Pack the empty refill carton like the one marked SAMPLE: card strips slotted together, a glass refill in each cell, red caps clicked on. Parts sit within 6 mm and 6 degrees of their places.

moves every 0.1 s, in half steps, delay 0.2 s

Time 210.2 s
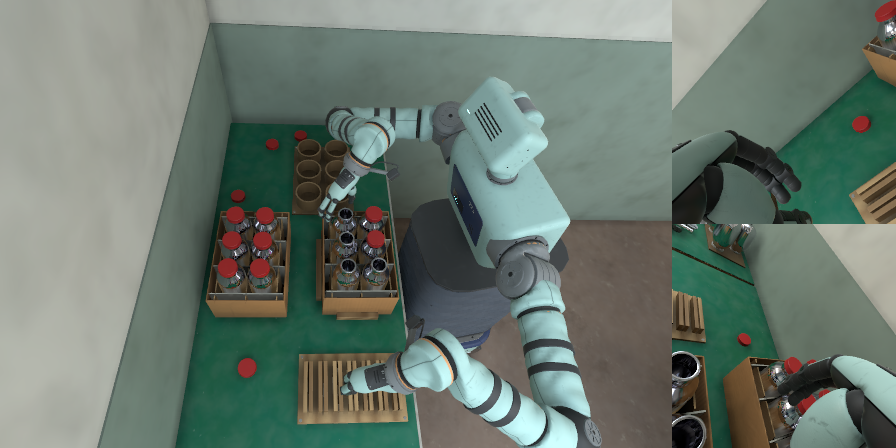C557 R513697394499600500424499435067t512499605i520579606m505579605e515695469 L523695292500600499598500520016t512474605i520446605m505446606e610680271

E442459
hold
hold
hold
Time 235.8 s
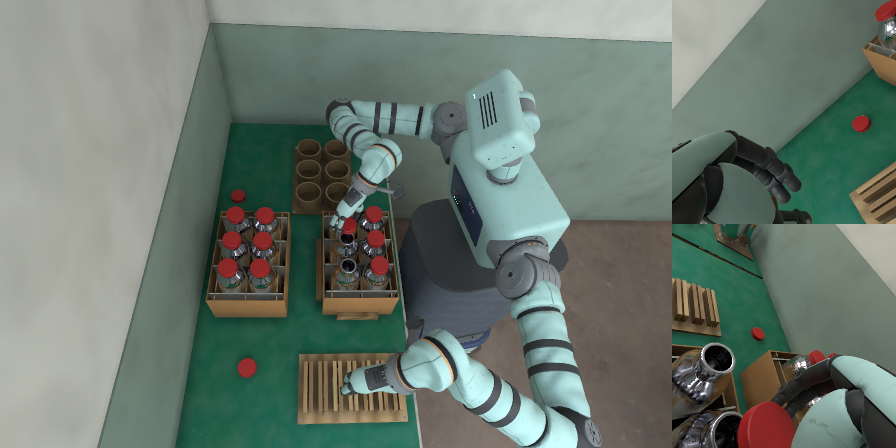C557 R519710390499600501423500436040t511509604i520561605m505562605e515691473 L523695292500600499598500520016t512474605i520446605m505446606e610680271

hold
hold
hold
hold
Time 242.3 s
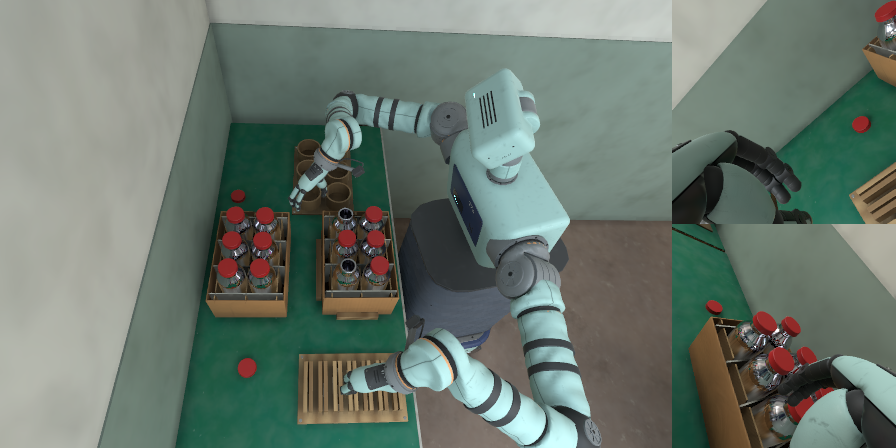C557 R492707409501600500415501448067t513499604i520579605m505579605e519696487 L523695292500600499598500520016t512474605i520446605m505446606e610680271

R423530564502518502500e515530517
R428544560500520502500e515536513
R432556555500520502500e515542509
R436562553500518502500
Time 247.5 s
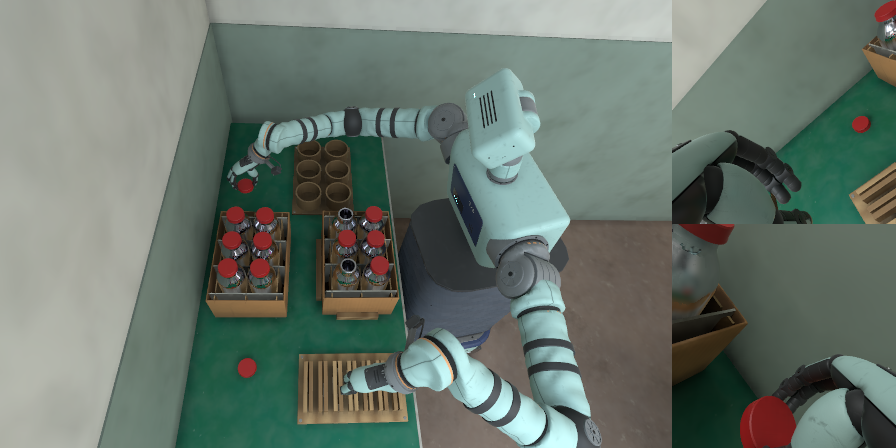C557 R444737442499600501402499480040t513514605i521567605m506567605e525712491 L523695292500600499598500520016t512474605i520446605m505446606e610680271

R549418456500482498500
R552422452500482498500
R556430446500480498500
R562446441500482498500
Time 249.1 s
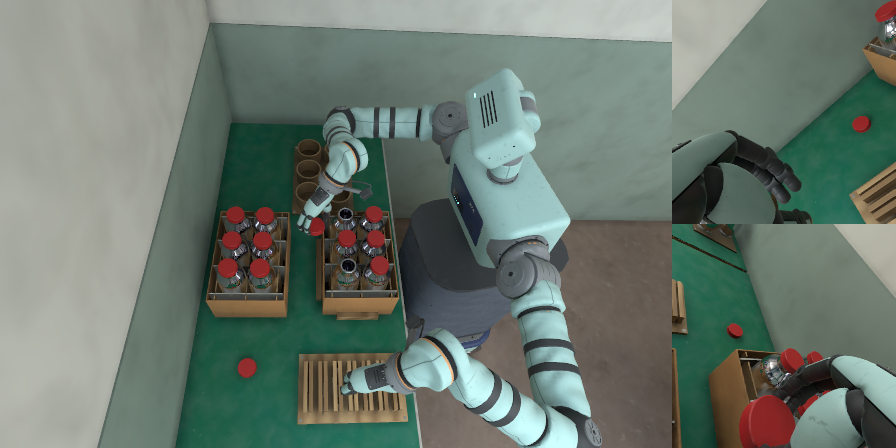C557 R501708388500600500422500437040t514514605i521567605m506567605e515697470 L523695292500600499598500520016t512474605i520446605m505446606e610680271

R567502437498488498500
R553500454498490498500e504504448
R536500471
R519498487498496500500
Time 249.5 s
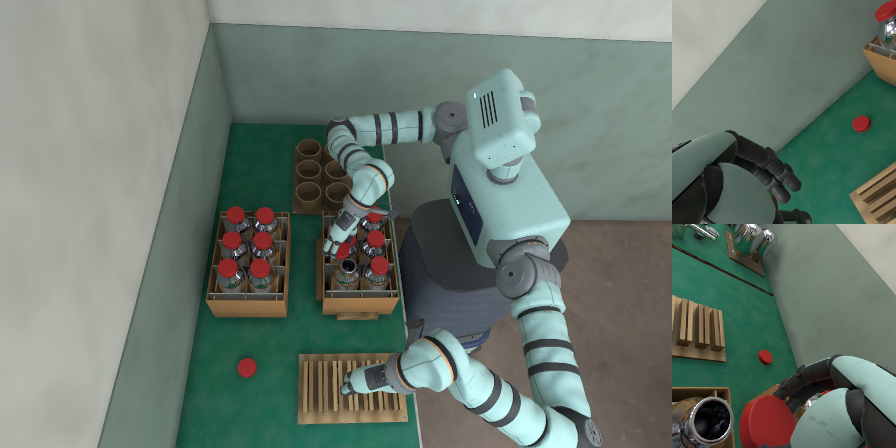C557 R516710372500600500429500430040t514514605i521567605m506567605e514694456 L523695292500600499598500520016t512474605i520446605m505446606e610680271

hold
hold
R502498502
R502500502
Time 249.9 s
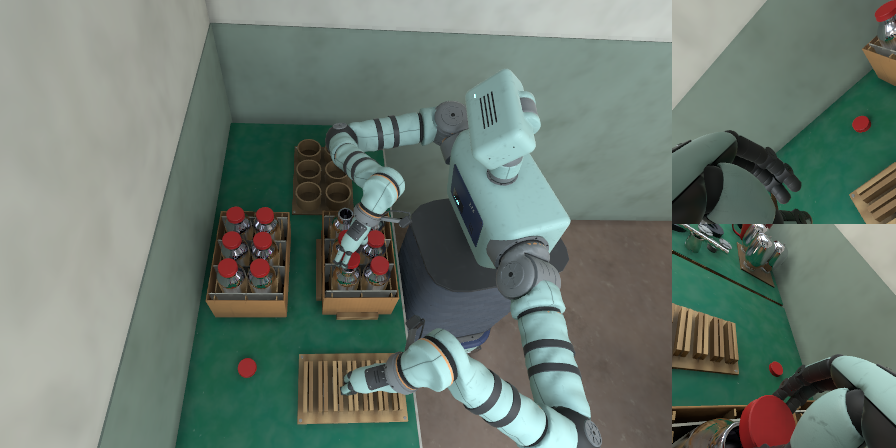C557 R521710368500600500432500427040t514514605i521567605m506567605e515694451 L523695292500600499598500520016t512474605i520446605m505446606e610680271

R502514504
R501530508502502500500
R499536508
R498534506
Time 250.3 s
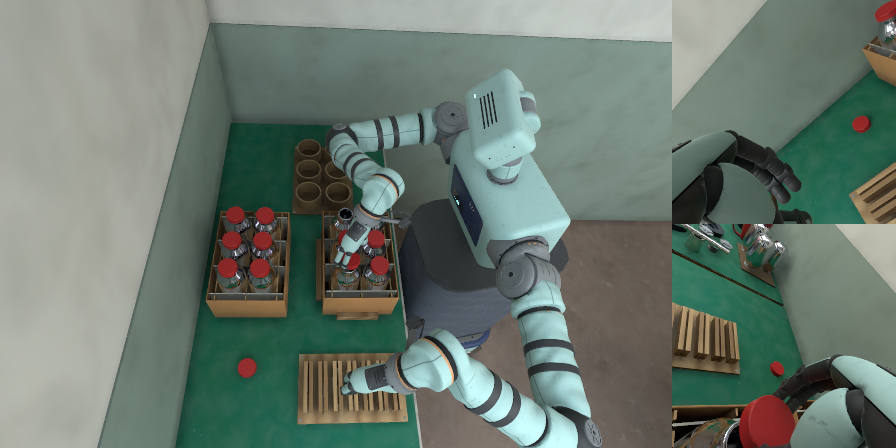C557 R521712368500600500432500427040t514514605i521567605m506567605e515696451 L523695292500600499598500520016t512474605i520446605m505446606e610680271

R500526504
R502520504
R504518504e506526500
R502516502m499478493
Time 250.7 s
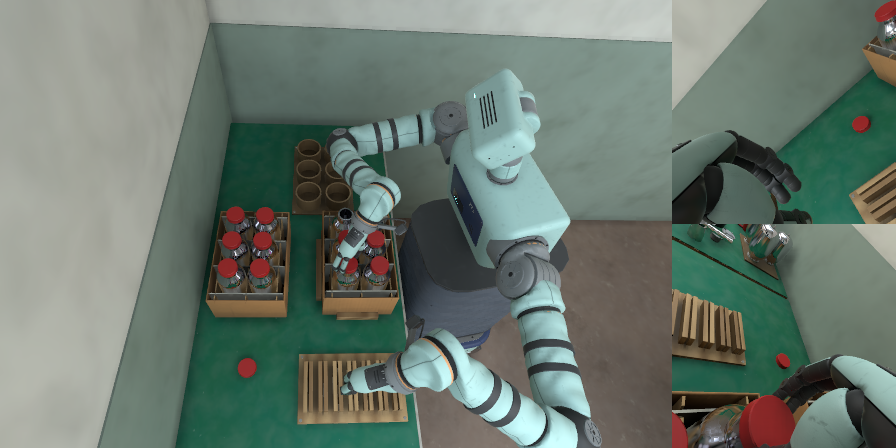C557 R520720369500600501431501428040t514514605i521567605m506567605e516701453 L523695292500600499598500520016t512474605i520446605m505446606e610680271

R500516502
R500520502
R500520502
R500518502502500500500
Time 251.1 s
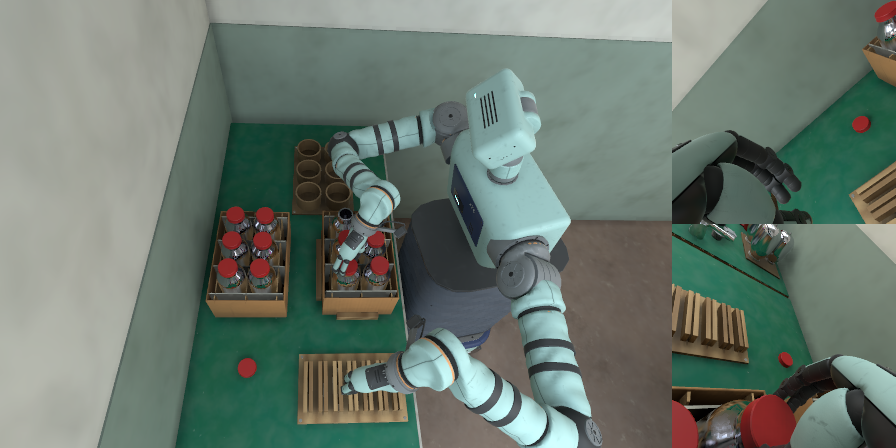C557 R521722369500600500431500428040t514514605i521567605m506567605e517705453 L524695292500600499598501520016t512474605i520446605m505446606e610680271

hold
hold
R500508504
R500496504
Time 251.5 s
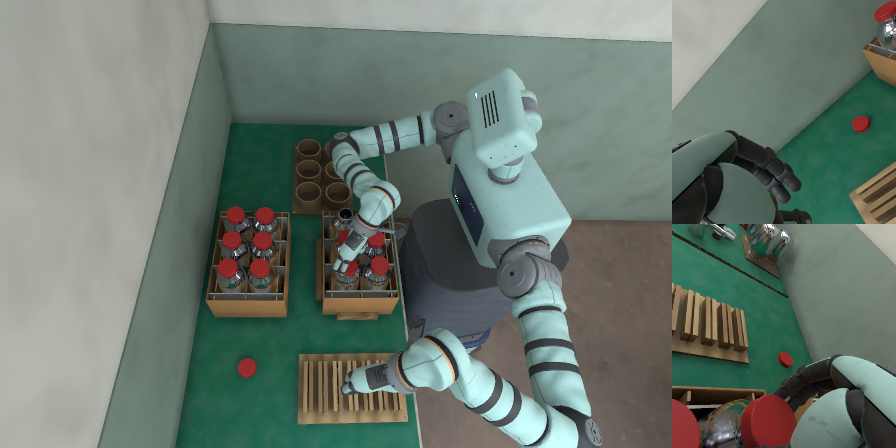C557 R521723369499600500431500428040t514514605i521567605m506566605e517705453 L524695292500600499598501520016t512474605i520446605m505446606e609681271

R500488502
R502482502
R504482504
hold
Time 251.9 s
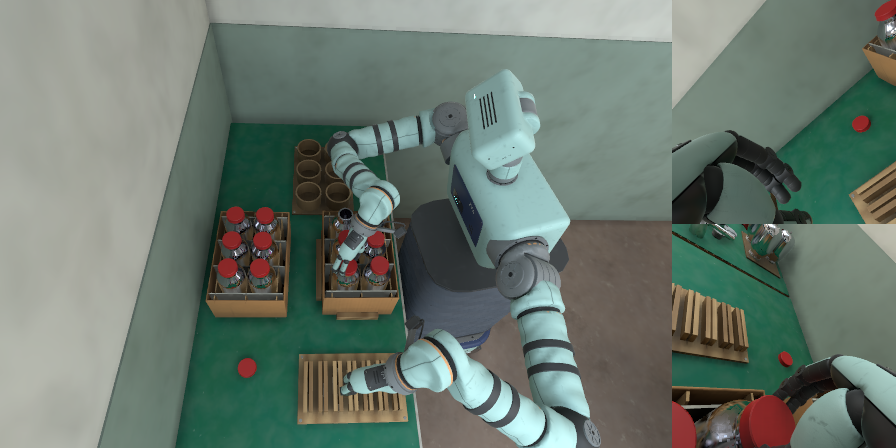C557 R520722369500600501431501428040t514514605i521567605m506566605e516704453 L523695292500600499598500520016t512474605i520446605m505446606e609681271

hold
hold
R500504502
R502512502
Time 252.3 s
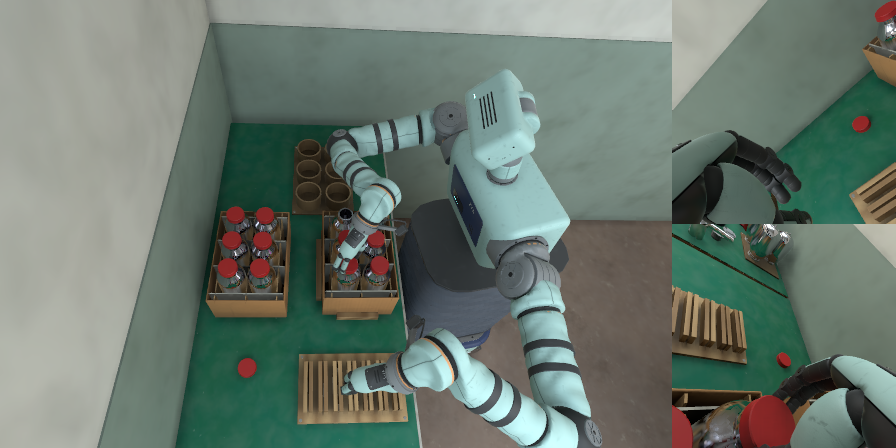C557 R521720369500600501431500428040t514514605i521567605m506566605e516702453 L523695292500600499598500520016t512474605i520446605m505446606e610680271

hold
hold
hold
hold
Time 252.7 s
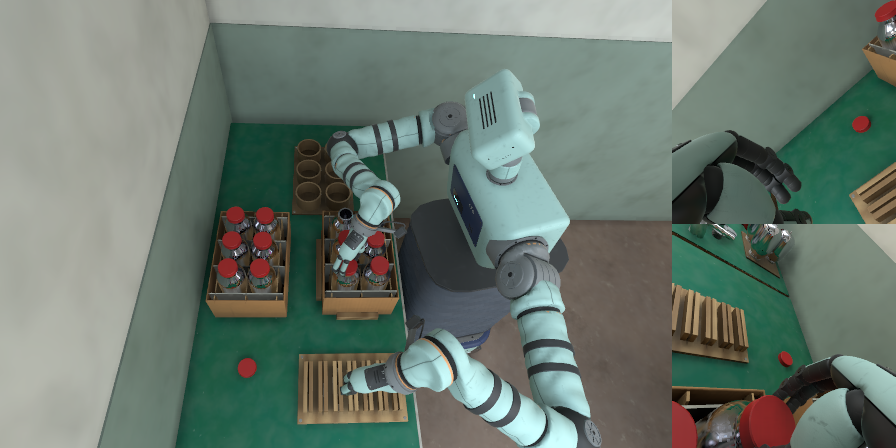C557 R521722369500600501431500428040t514514605i521567605m506566605e516703453 L523695292500600499598500520016t512474605i520446605m505446606e610680271

hold
R500498504
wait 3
Rt501524494i498488498m499488497 L479494510t500505500i500496500m500496500
R502494504t501500500i500499500m500499500 L451494520t500510500i500490500m500490500
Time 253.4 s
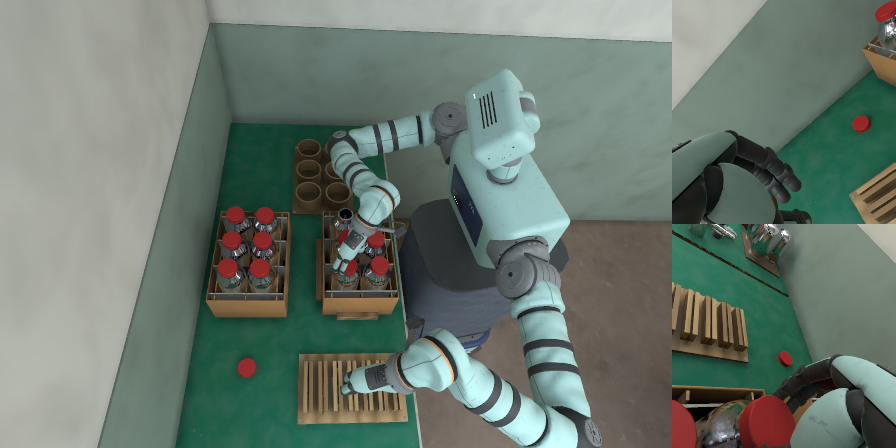C557 R520722369500600501431500428040t514514605i521567605m506566605e516704453 L523695292500600499598500520016t512474605i520446605m505446606e610680271

R500474504t500499500i500501500m500501500 L426504530500502500500t500515500i500485500m500485500
R498450506t500499500i500502500m501502500 L412516535t500518500i500483500m500483500
R490438529500506500500t500500499i500502500m500502500e491458517 L414534535t500518500i500483500m500484500e404552531
R482438556500512500500t500499500i500503500m500503500e491458541 L422552534
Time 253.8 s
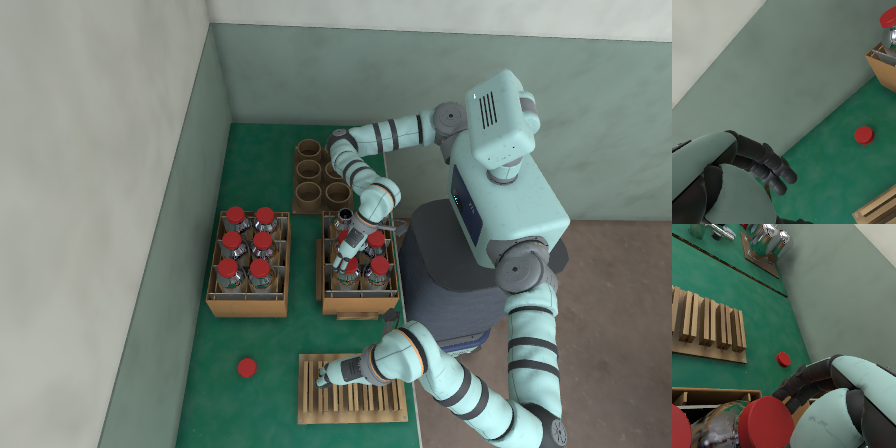C557 R520719369499600501431500428044t515511605i521568605m506568605e516702453 L511696296501600500598499519038t512485605i520435605m505435606e597683273

R476458576500516500500t499492500i500508500m500508500e495470565 L430566531500502502500
R469478591500520500500t499488500i499512500m500513500e500484582 L436574529
R465486595500522500500t499489500i499510500e507490588 L438578527
R463488595500522500500t499494500i499504500m500505500e513492587 L438580525
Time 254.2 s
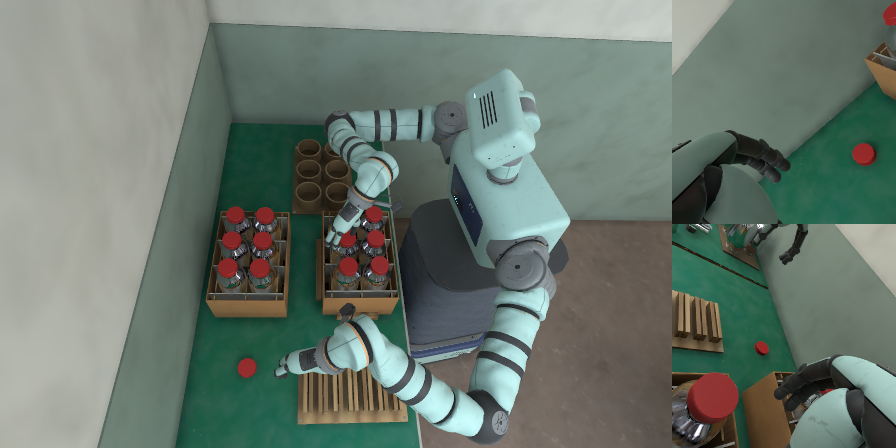C557 R515708382499600501424500435054t514507605i521574606m506573605e514693462 L493709302501600500598499518066t512500605i520421605m505422606e580694280

R463488595500522500500i500499500m500499500e519494587 L438578523498502502500
R465488595502522500500i500498500e523494585 L438578525
R465488595502522498500e528494580 L440578525
R465488597502522498500e534496578 L440578525
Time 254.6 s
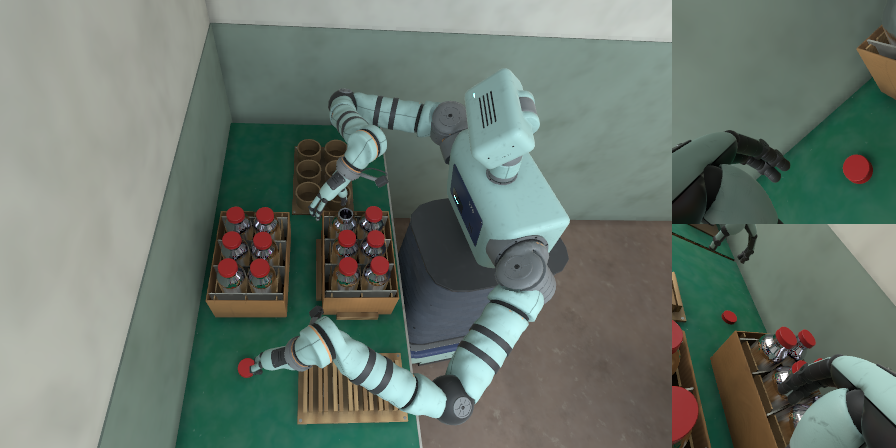C557 R506706403499600500414499448068t513499605i520580606m506580605e517690482 L479727307501600500598499517067t512501605i520421605m505421606e570705288

R465488597502522500500e538498573 L440578525500502502500
R465488595500522500500 L442578523
R465488593500520500500 L451578518
R465488593502520502500 L463574515
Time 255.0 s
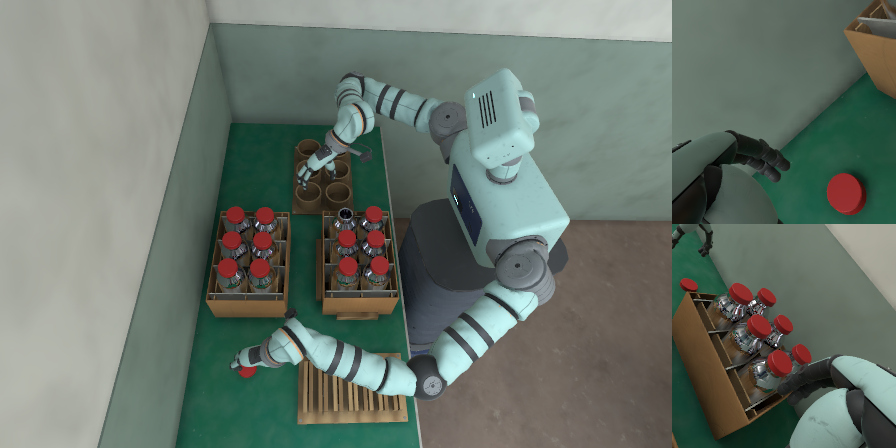C557 R498704424500600500407500463067t513499605i520579606m506579606e524689500 L464745312501600500599499516067t512501605i520421605m505421606e560712300

R467488593502522502500e542498547 L481562508
R467488593502522500500 L494546502
R467488591502522500500 L500524500
R468488585500520500500
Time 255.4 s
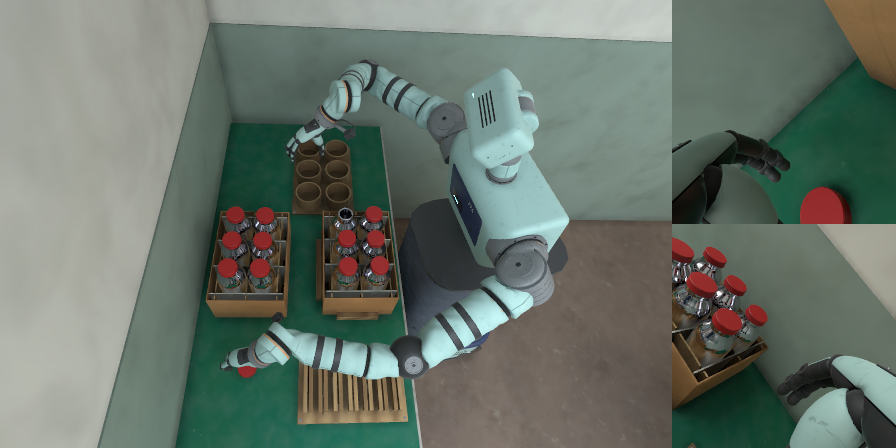C557 R490702445500600500402500479067t513499605i520579606m506579606e535687514 L457760315501600500599499516067t512501605i520421605m505421606e554715310

R477490566500516500500
R485492543502510502500
R494496521502506502500e500508500
hold
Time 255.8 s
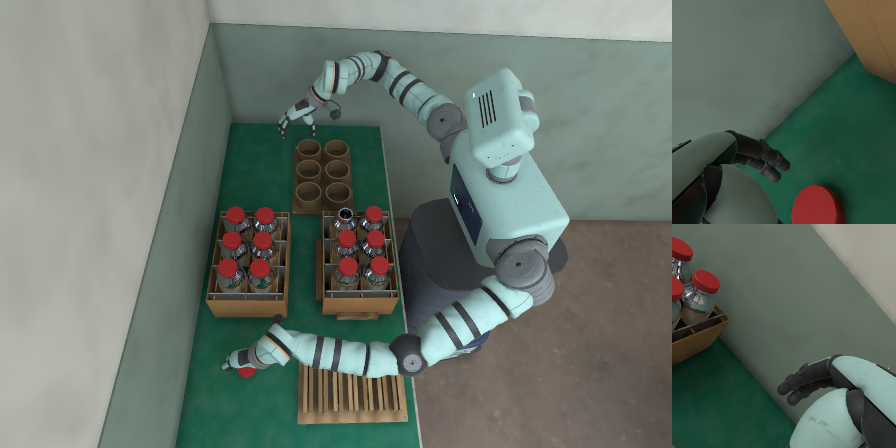C557 R483700462500600500400500492067t513499605i520579606m506579606e544684522 L457762315500600500599500516067t512501605i520421605m505421606e554716312

hold
hold
R504496500
hold
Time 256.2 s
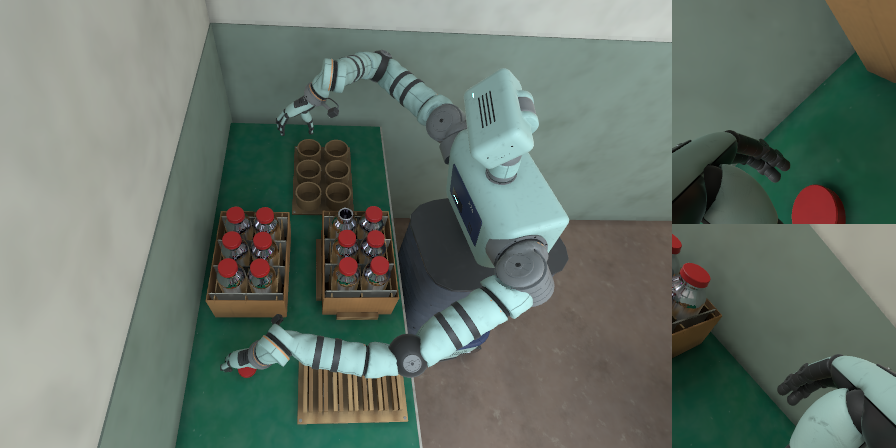C557 R482700463500600500400500494067t513499605i520579606m506579606e544685522 L457762315500600500599500516067t512501605i520421605m505421606e554716311

R504496498 L504496498
hold
R504496498 L504496498
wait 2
L504510502500500502500i500503500m500502500
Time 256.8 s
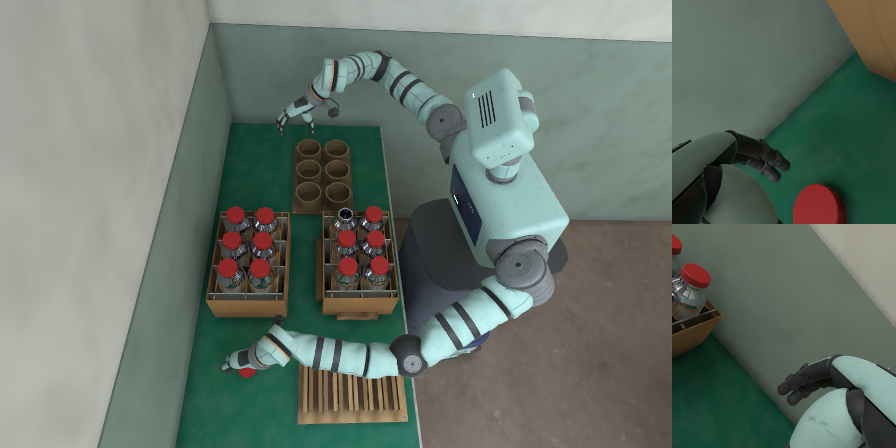C557 R482700463500600500400500494067t513499605i520579606m506579606e544685522 L457762315500600500599500516067t512501605i520421605m505421606e554716311

L504526502t501498500i500505500m500505500
L504528500i500505500
L504524500t500498500i500505500m500505500
L504514502t500498500i500505500m500505500
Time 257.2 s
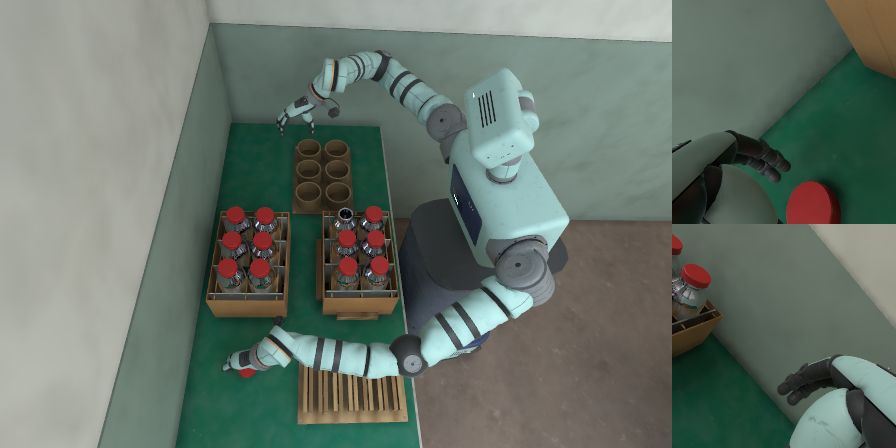C557 R483700463500600500400500494067t513499605i520579606m506579606e544684522 L457765315500600500599500516065t512501605i520423605m505423606e554717312

L504504502t500498500i500505500m500505500
L504500500i500505500m500505500
Lt500498500i500505500m500505500
Lt500498499i500505500m500506499
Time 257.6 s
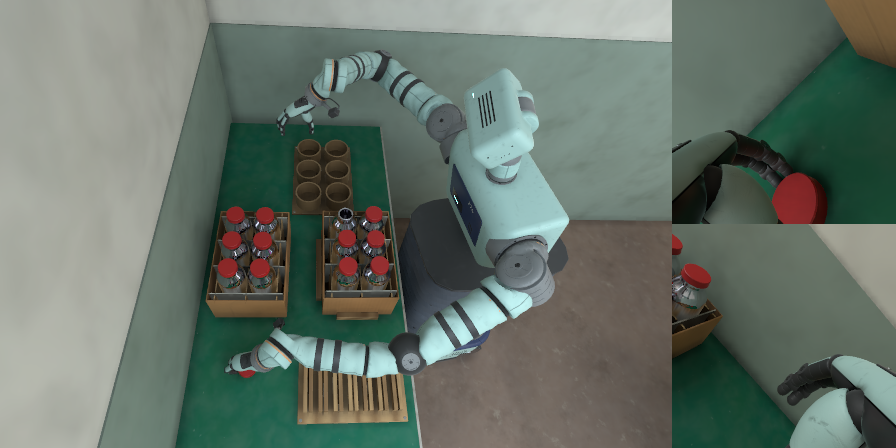C557 R482700463500600500400500494067t513499605i520579606m506579606e544684522 L457769315500600500599500516056t513498605i520429605m505430606e554718313

Li500505500m500506499
Lt500497500i500505500m500505500
Lt500495500i500505500m500505500
Lt500499500i500505500m500502500
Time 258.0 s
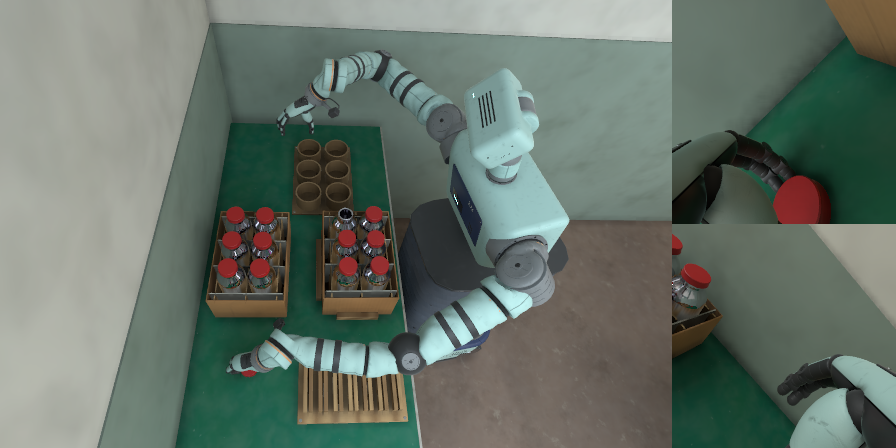C557 R483700463500600500400500494067t513499605i520579606m506579606e544684522 L457770315500600500599500516047t513495604i520435605m505436605e554718313

L504492500t500491500m500503499
L504470502t501473496i499511497m500511496
L506446504t503458489i498518494m499518493
L513426517500506500500t504455486i497521493m499520492
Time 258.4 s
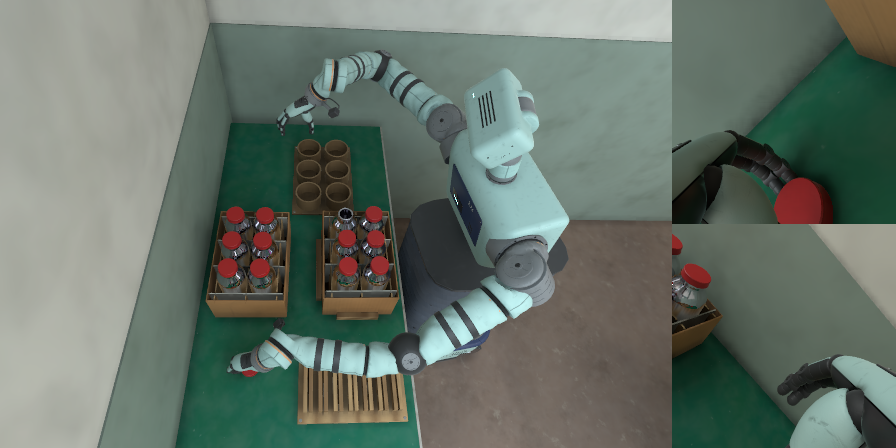C557 R483700463500600500400500494067t513499605i520579606m506579606e544684522 L457769315500600500599500516044t513495604i520439606m505439605e554718313

L522412530500510500500t505455484i497523492m499523490
L531410540500512500500t505455484i497524492e508478473
L536412545502514500500
L536414549502516498500
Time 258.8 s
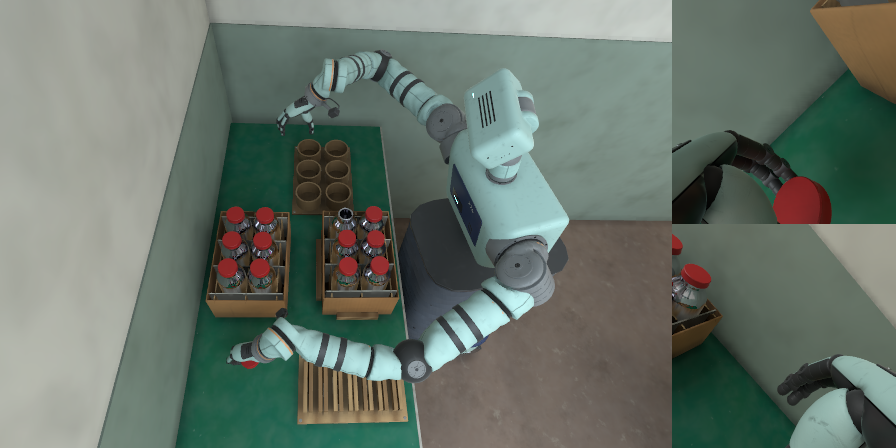C557 R483700463500600500400500494067t513499605i520579606m506579606e544684522 L459755319499600499599501513040t512492605i520439605m505439605e556716308

L536416549502516498500
L534414550502514498500
L534414550500514498500
L536416551500516500500
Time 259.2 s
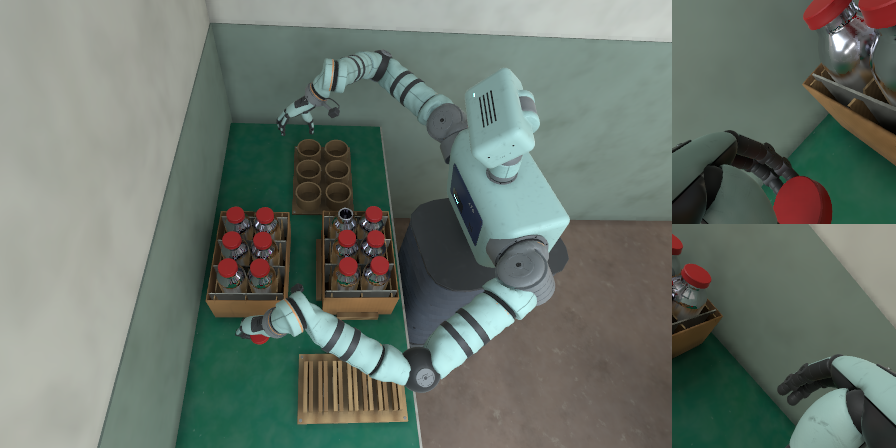C557 R483700463500600500400500494067t513499605i520579606m506579606e544684522 L467736329499600500600501501040t513492605i522439605m506439605e557711303

L538418553502516500500
L542424557502516498500
L545432565500518498500
L550450574500516498500
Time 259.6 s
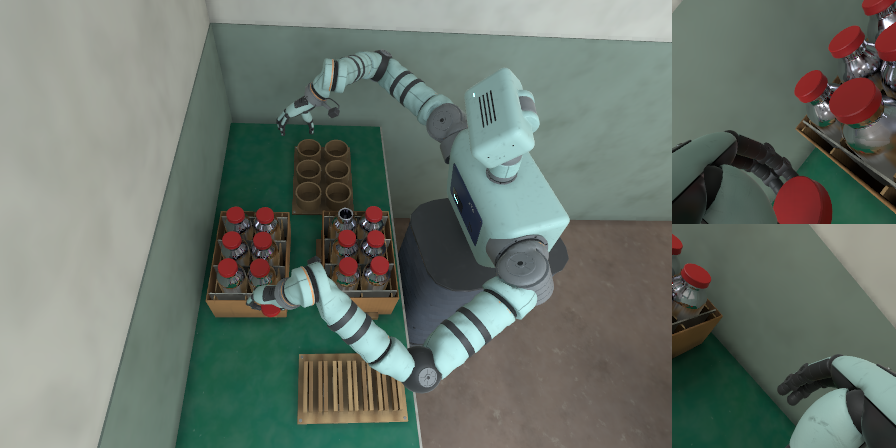C557 R483700463500600500400500494067t513499605i520579606m506579606e544684522 L474718341498600500600502490040t513492605i522439605m506439605e555704302

L554468580502514498500
L558484582502514498500
L561494584502512498500
L559500586502512498500
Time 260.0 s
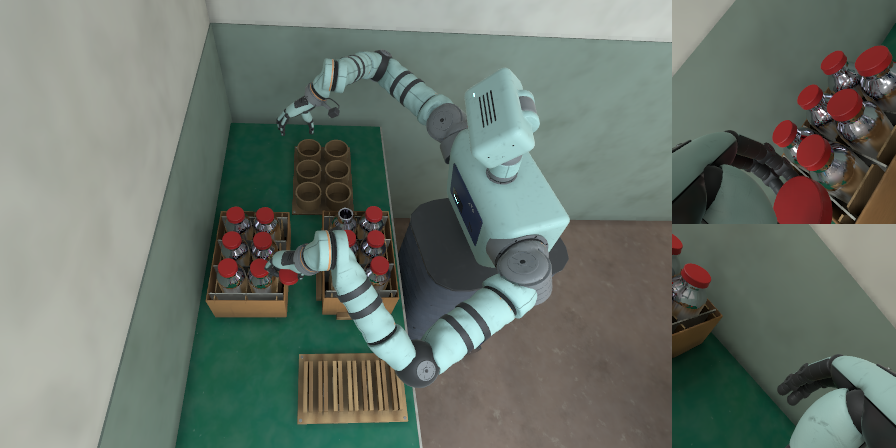C557 R483700463500600500400500494067t513499605i520579606m506579606e544684522 L484707357499600500598501479040t513492605i522439605m506439605e553698304

L559504586502512500500
L559504586500512500500
L559502584500512498500t506455484m499522491e477498542
L559504584502512498500e477500546
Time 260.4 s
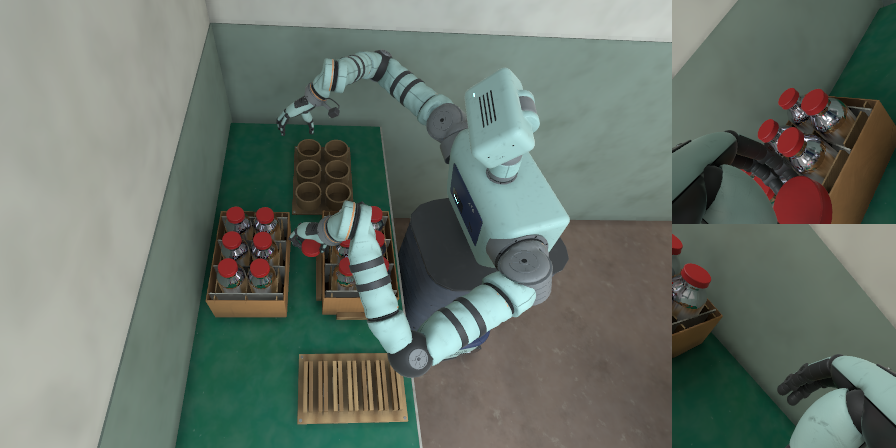C557 R483700463500600500400500494067t513499605i520579606m506579606e544684522 L497708376499600500595501470040t513492605i522439605m506439605e549696308

L560504582502512500500e478496548
L558502580502512500500e478492552
L554502576500512498500e480492556
L543502559500508498500
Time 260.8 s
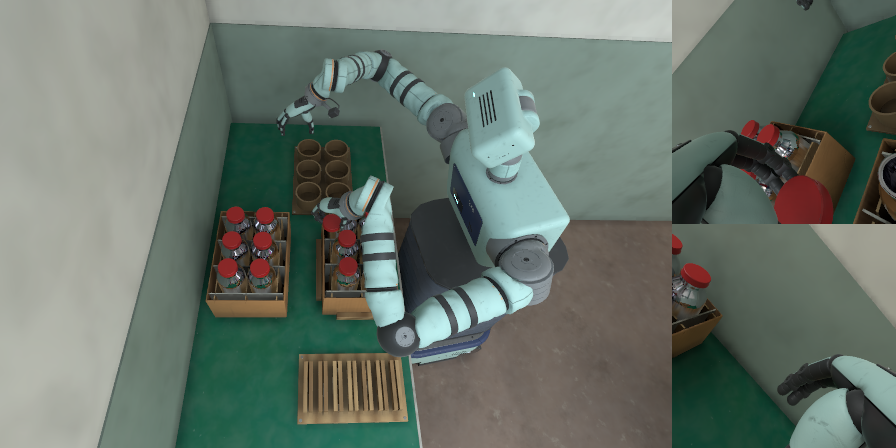C557 R482700463500600500400500494067t513499605i520579606m506579606e544684522 L509709395499600500592501461040t514492605i522439605m506439605e544694318

L531500538502506500500
L517498517
hold
L502498498
